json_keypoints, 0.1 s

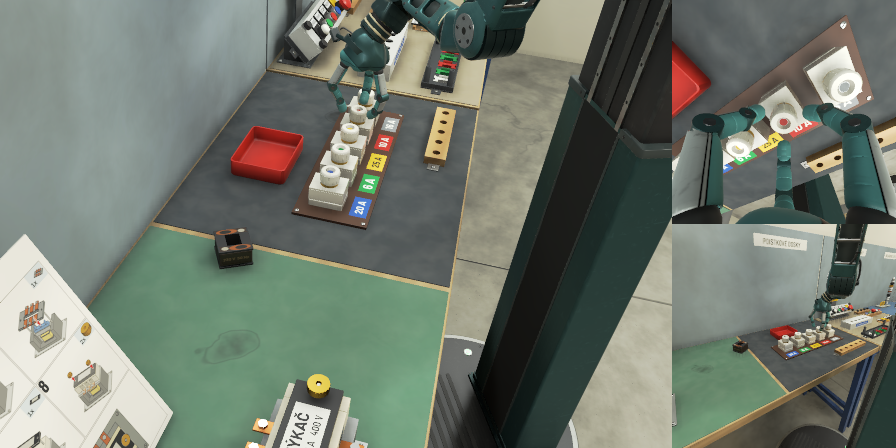R 229 -365 83, 1 0 -100, -100 -3 -1, 52, tips 0 -34 152, 29 17 152, -30 17 152. Base. Camera 547 826 749, -19 -76 -62, -98 18 8
{"arm": {"points": [228.5, -365.0, 203.4, 265.0, -364.2, 83.6, 193.2, -366.3, 83.2], "thumb": [0.0, -34.3, 152.3], "index": [29.4, 16.9, 152.3], "middle": [-29.9, 17.2, 152.2]}, "base": [0.0, 0.0, 0.000]}

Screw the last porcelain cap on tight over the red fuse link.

{"arm": {"points": [224.1, -352.4, 243.3, 259.9, -350.9, 123.3, 188.0, -352.9, 123.3], "thumb": [0.0, -34.4, 152.3], "index": [29.5, 17.0, 152.3], "middle": [-30.6, 18.0, 152.2]}}
